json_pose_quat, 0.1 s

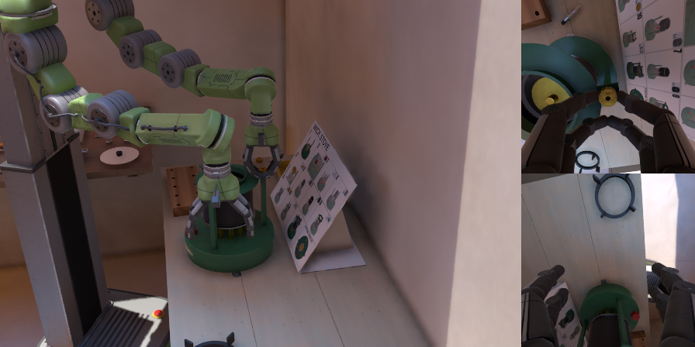R 609 -378 250, 0 0 -100, -96 -27 0, 119, tips 19 -67 146, 18 68 147, -18 67 147, -18 -68 147. L 632 -81 245, 0 0 -100, 98 21 0, 19, tips 19 17 146, 18 -18 146, -18 -6 142, -18 6 141. Base. Camera 1011 -1473 1034, -23 84 -48, 97 25 -2
{"right": {"position": [0.609, -0.378, 0.250], "rotation": [0.000, 0.798, -0.603, 0.002], "gripper": 0.119, "thumb": [0.019, -0.067, 0.146], "index": [0.018, 0.068, 0.147], "middle": [-0.018, 0.067, 0.147], "ring": [-0.018, -0.068, 0.147]}, "left": {"position": [0.632, -0.081, 0.245], "rotation": [0.001, 0.628, 0.778, 0.000], "gripper": 0.019, "thumb": [0.019, 0.017, 0.146], "index": [0.018, -0.018, 0.146], "middle": [-0.018, -0.006, 0.142], "ring": [-0.018, 0.006, 0.141]}, "base": [0.000, 0.000, 0.000]}

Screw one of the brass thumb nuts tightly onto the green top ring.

{"right": {"ring": [-0.018, -0.067, 0.147]}, "left": {"position": [0.623, -0.081, 0.244], "rotation": [0.000, 0.803, 0.596, 0.000], "gripper": 0.004, "thumb": [0.018, 0.000, 0.138], "index": [0.019, 0.004, 0.137], "middle": [-0.018, 0.002, 0.137], "ring": [-0.018, -0.002, 0.137]}}
